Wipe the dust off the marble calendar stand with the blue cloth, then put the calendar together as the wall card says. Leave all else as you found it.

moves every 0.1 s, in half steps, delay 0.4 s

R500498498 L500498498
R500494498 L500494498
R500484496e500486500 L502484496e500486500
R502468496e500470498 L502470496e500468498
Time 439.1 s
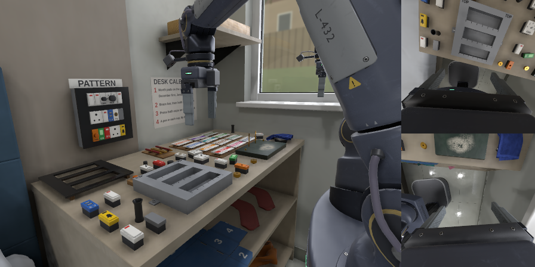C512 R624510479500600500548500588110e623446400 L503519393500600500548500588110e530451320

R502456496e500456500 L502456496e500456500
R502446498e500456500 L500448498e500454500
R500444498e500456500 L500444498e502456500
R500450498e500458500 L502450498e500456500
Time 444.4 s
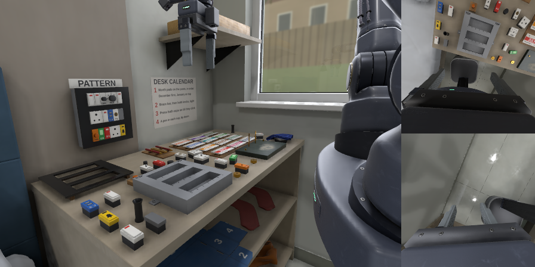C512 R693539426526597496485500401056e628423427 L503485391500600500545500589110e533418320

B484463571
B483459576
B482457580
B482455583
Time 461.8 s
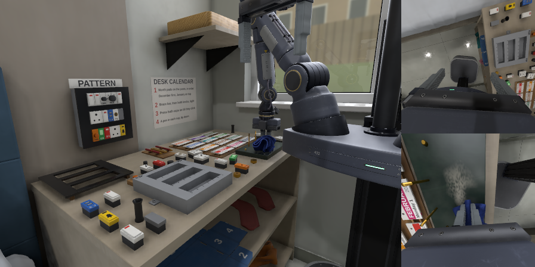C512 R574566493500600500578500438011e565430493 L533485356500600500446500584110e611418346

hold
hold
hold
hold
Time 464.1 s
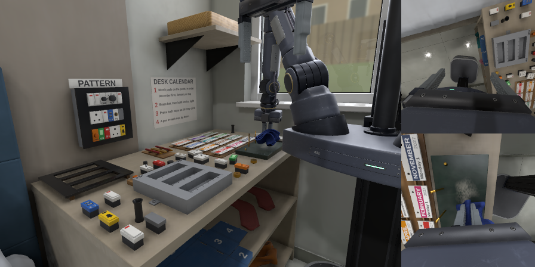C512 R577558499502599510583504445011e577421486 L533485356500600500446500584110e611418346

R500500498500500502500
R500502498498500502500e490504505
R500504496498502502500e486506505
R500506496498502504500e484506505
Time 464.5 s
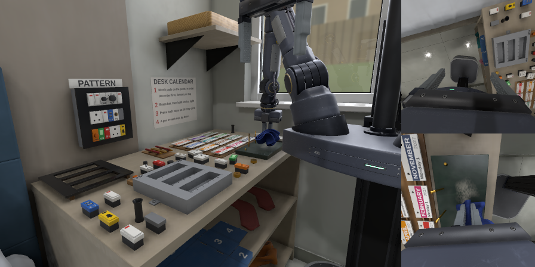C512 R577558499502600510583504445011e578421486 L533485356500600500446500584110e611418346

R500506496498502504500e480508505
R500506496496502502500e476508505
R502506494496502502500e472508504
R504506494496502502500e470510500
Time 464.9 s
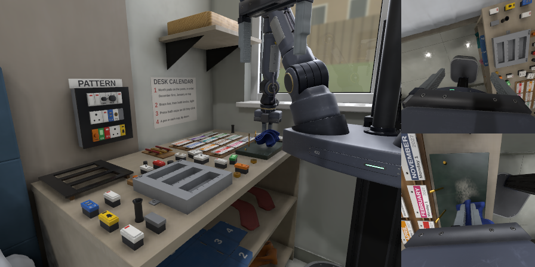C512 R576559498501600508582504443011e577422487 L533485356500600500446500584110e611418346

R502504494496502502500e468510498
R502504494496502502500e466510496
R502502494496502502500e463508492
R504498496496502500500e463508488
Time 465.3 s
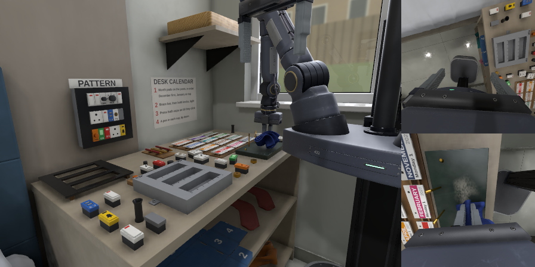C512 R576560497499600506581504442011e572424488 L533485356500600500446500584110e611418346

Re463506486
R504494498498502500500e465506484
R504492498498502500500e467504482
R504490500498502498500e469502480
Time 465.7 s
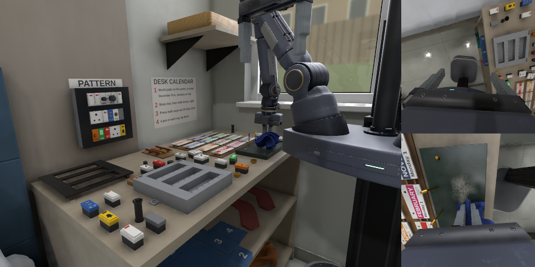C512 R576561496498600503580503441011e565426487 L533485356500600500446500584110e611418346

R502488502498502498500e471502480
R502488502e475502479
R502488500500502500500e479502479
R502490500e483502481
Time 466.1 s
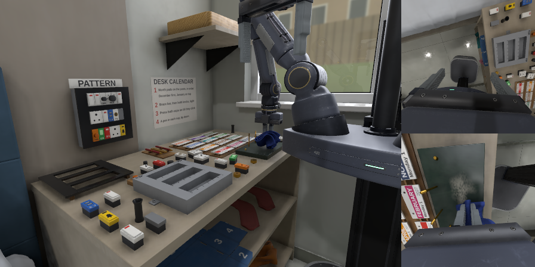C512 R577560496499600501580502439011e558427483 L533485356500600500446500584110e611418346

R502490500e487500485
R502492500e489500489
R502494500
R502498500498502500500
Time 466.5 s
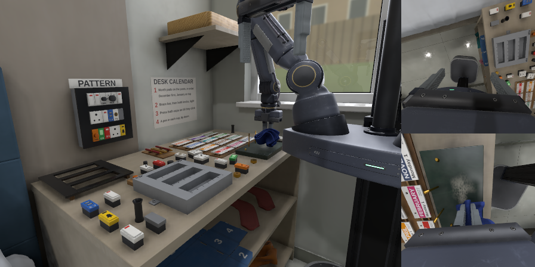C512 R577558496500600500579501438011e553427479 L533485356500600500446500584110e611418346

R502498500
R502498500500500500500
hold
hold
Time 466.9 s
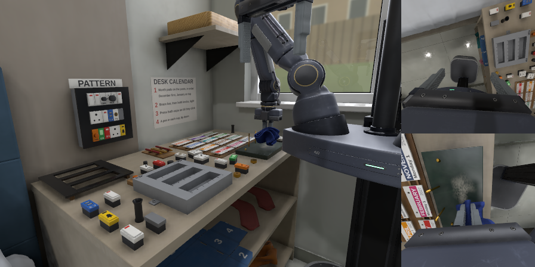C512 R576557496500600500579501438011e550427477 L533485356500600500446500584110e611418346

R504518498
R504538498
R504546500
R504538500
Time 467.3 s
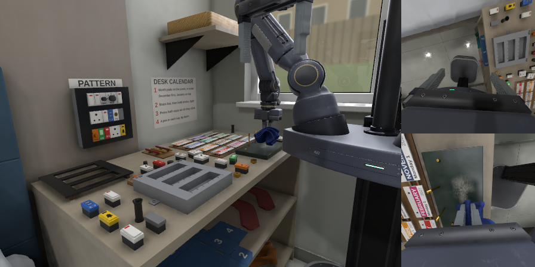C512 R576557496500600500578500438011e550427476 L533485356500600500446500584110e611418346

R504522500
hold
hold
R502500500
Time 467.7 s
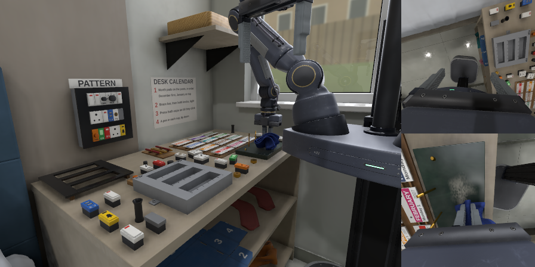C512 R577564496500600500578500438011e546434482 L533485356500600500446500584110e611418346

hold
hold
hold
R506500504
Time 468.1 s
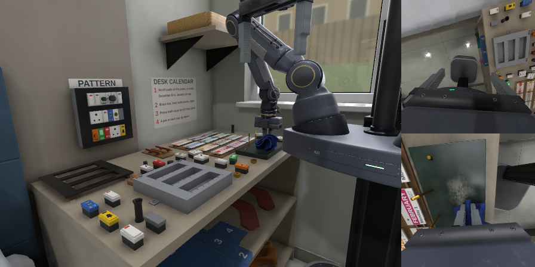C512 R577566496500600500578500438011e543437485 L533485356500600500446500584110e611418346

R517502517
R528502532
R537502544
R539502546
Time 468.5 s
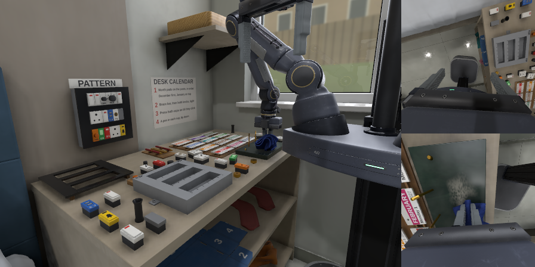C512 R577566496500600500578500438011e543438485 L533485356500600500446500584110e611418346

R539502548
R529502544
R502504526
R476504503
